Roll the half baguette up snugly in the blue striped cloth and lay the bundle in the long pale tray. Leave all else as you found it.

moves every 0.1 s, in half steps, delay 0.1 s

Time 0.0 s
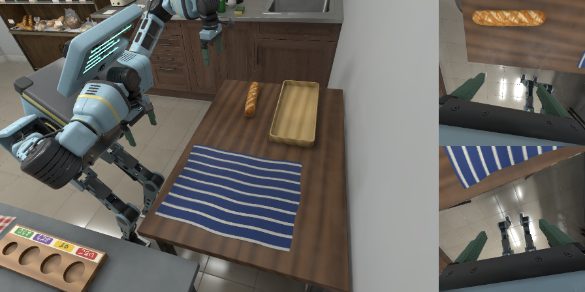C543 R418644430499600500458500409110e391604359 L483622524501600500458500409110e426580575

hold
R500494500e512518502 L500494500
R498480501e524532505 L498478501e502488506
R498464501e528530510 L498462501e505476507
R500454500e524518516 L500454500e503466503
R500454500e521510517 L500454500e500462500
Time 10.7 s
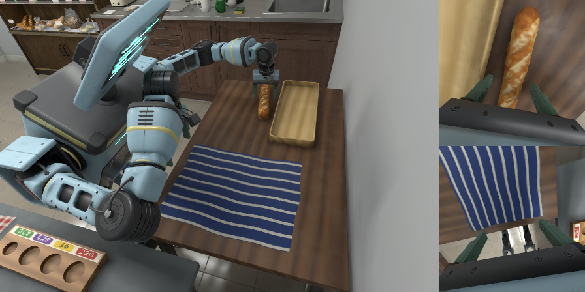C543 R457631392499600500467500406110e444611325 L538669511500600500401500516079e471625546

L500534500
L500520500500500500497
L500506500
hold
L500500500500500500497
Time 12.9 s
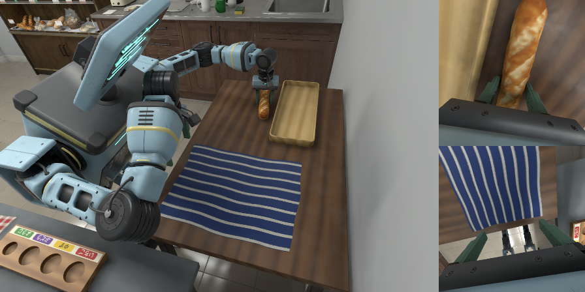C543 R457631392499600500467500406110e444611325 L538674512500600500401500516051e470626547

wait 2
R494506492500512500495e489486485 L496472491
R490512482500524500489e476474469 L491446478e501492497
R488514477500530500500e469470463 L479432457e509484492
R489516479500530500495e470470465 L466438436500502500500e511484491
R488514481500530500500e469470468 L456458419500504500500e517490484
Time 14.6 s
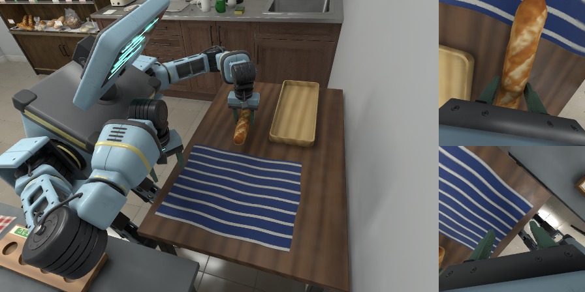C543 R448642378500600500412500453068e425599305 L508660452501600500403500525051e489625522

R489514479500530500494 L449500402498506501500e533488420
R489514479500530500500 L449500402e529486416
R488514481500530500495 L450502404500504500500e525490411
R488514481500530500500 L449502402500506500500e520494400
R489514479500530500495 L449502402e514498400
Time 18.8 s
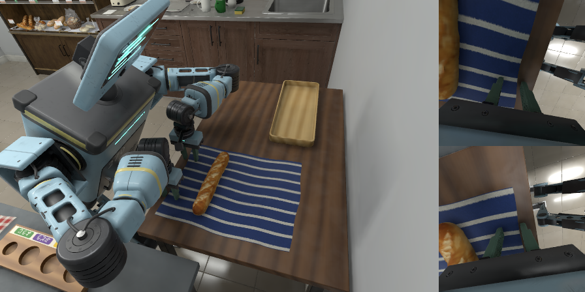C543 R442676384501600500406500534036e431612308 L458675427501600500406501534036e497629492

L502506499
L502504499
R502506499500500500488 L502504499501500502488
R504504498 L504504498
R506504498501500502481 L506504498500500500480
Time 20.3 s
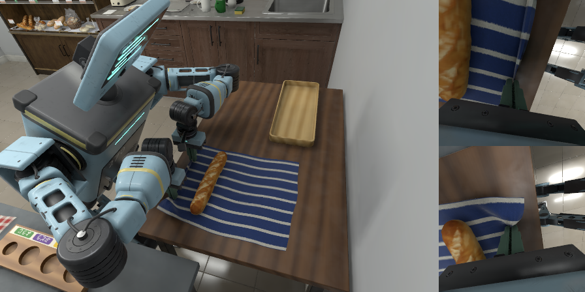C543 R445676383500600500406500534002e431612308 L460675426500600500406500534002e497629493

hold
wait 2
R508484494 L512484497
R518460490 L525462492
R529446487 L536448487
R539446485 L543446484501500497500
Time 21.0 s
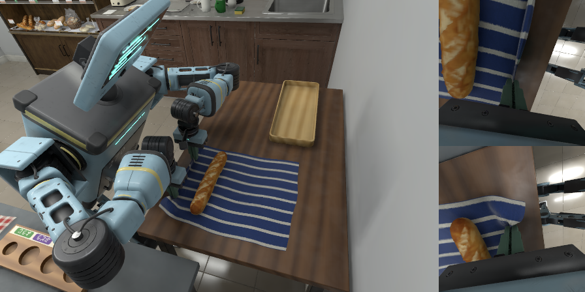C543 R448669382500600500406500534002e430609307 L465669424500600500406500534002e497625493

R550452480 L550452480
R556460478 L556460478
R558474477e498488501 L560474478
R558490477e502490506 L560488478
R556502478e507504506 L557502480
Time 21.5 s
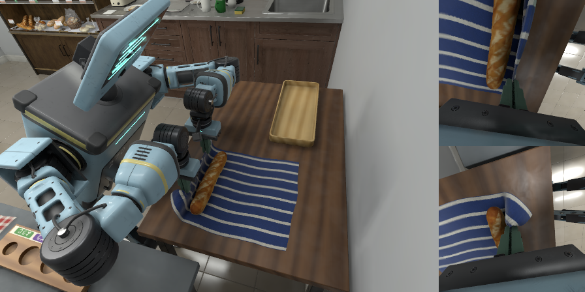C543 R462660377500600500406499534002e429605307 L478659419500600500406500534002e497621491

R552508480e509510507 L552510480
R544514481497502499500 L545514483
R537516484 L539516485
R534516488 L534516488
R530516489500500500524 L530514489500500500524
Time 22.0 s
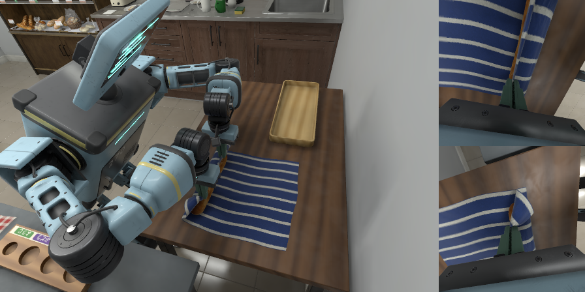C543 R475663372500600500406500534002e431608309 L492663414500600500406500534002e497622489

R517510493 L517510495
R506504498
L500500500
R500498500 L500498500
R506486498 L506486498
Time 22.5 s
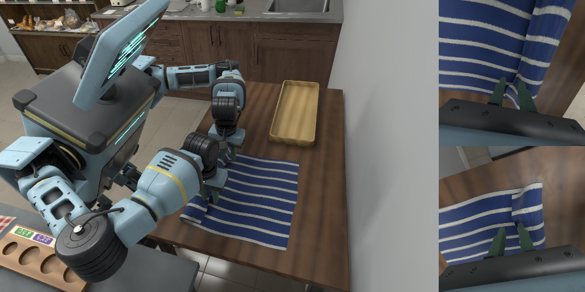C543 R477665371499600500406500534026e432609309 L494664413500600500406500534026e497623489

R507474497500500500494 L507474497500500500494
R493466503 L492466501e500476500
R472466512500500500476 L472466510500500500480e499464507
R450476520 L450476520e499476518
R433488527 L435488526e498486516
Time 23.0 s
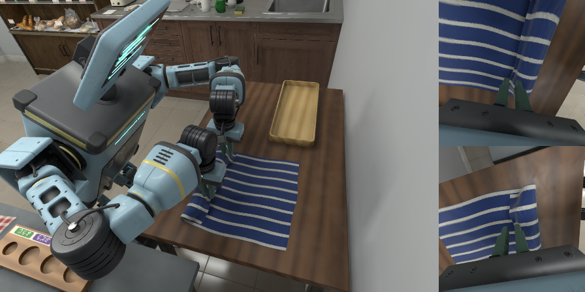C543 R474657372500600500406500534000e431605309 L491657414500600500406500534000e497617490

R430500526 L430500526
R438506522 L438506522
R462508514e493492494 L462508514
Re498492501
R500500500
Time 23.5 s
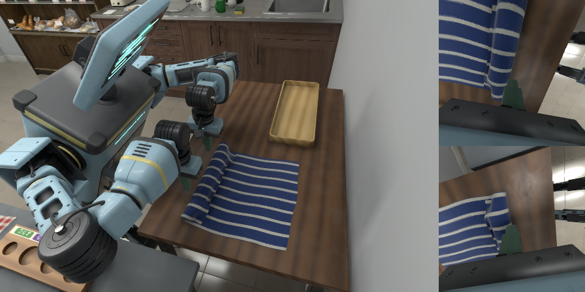C543 R460658377500600499406500534000e429603307 L477657420501600500406501534000e497617492

L500500500
R498502501 L496502502
R487520506 L487520506
R476542510 L480542509
R480562509 L482560508
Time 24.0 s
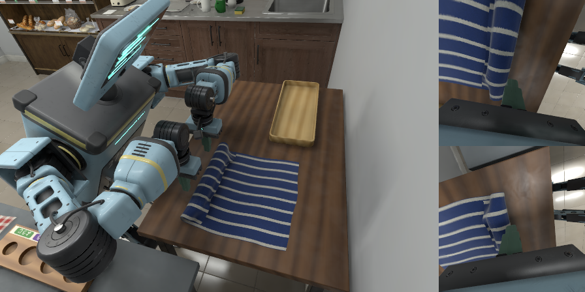C543 R458661378500600499406500534000e429606307 L475660420500600501406500534000e497619493

R492570501 L490570502
R502562499 L502562499
R509544496 L509544496
R519514494 L519514494
R528486488 L528486490
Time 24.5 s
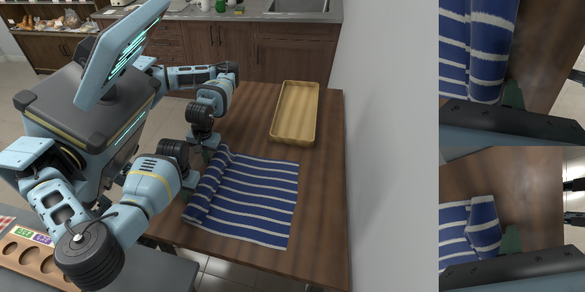C543 R458675378499600500406500535000e431613307 L475675420500600501406500534000e497627493

R536470487 L538470486
R543466484 L541466484
R547470482e500480504 L547470482e501476493
R550474480 L550474480
R552478480 L552478480
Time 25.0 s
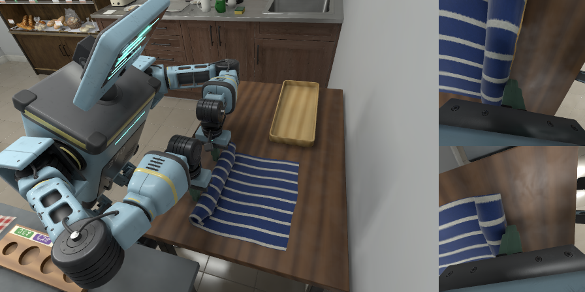C543 R468668374499600500406500534000e431609308 L486667417500600501406500534000e497622491

R554482479 L554482479
R556488478 L554486479
R558492477 L555492481
R558496477 L555498481
R556498478 L552498480
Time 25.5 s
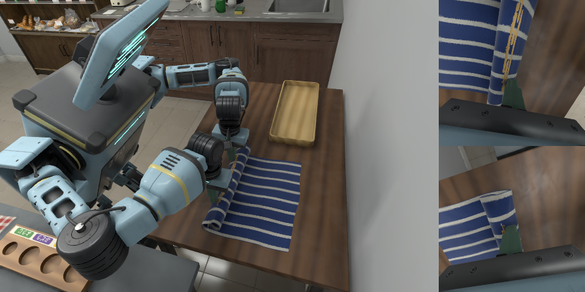C543 R484664369499600500406499534000e434609311 L500663411500600501406500534000e498620486

R550492480 L547492482
R541486484 L538486486
R515476496 L511476495
R487470506 L485470504e500478504
R459478516e483480486 L459478516
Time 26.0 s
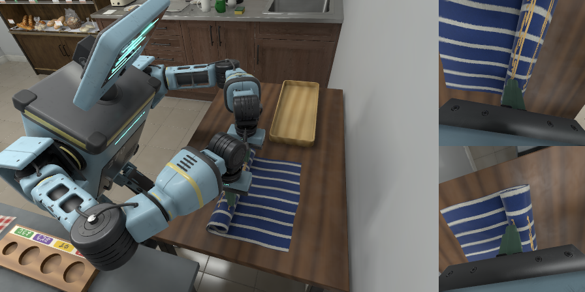C543 R493660366499600500406499534000e436608314 L508659408500600500406500534000e497617483

R446490521 L446490521
R464496513 L462496514
R486502504 L487502506
R500502500
hold
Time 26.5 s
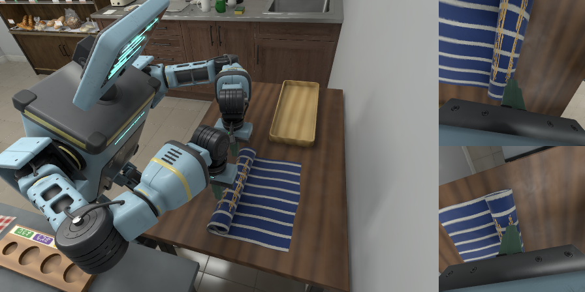C543 R485658368500600500406500534000e433606312 L500657411500600500406500534000e497617487

hold
hold
L500500500
R500500500
hold
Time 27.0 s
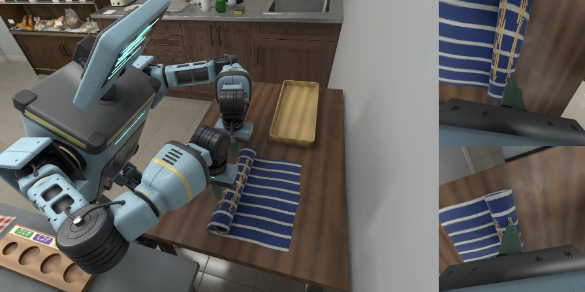C543 R485658368500600500406500534000e433606312 L500657411500600500406500534000e497617487

hold
R482502508
R466508512 L496504502
R464522513 L475520508
R472538510 L459540516
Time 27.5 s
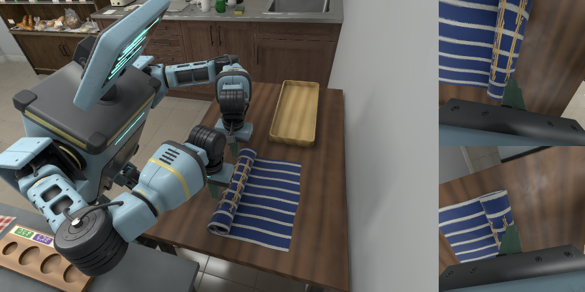C543 R480659370500600500406500534000e432607310 L499658412500600500406500534000e497618487

R483558507 L467560514
R494568502 L485570506
R504562498 L502562499
R509544496 L511544495
R518512492 L521512493
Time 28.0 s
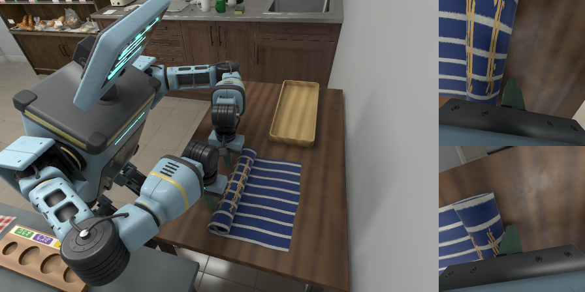C543 R478674371499600500406500535000e433615309 L494673413500600501406500534000e497626489

R528488488e506486508 L528488490
R536470487e507478510 L535472485
R541466484 L540466483
R547466482 L547466482
R550468480 L551468482
